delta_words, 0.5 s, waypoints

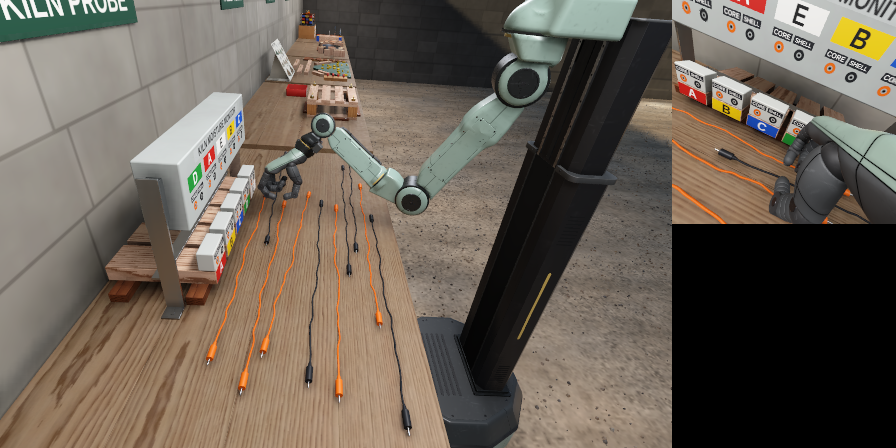R -138 547 991, 0 97 -26, -100 0 0, 9, tips 22 36 129, 23 77 131, 8 52 90, -13 48 79. Base. Camera 622, 3 53 85, 100 -6 0

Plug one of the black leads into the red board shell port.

R left 25 down 29 near 81 tipnear 14 open 1t500500500i500500500m500500500r500500500 B500500500
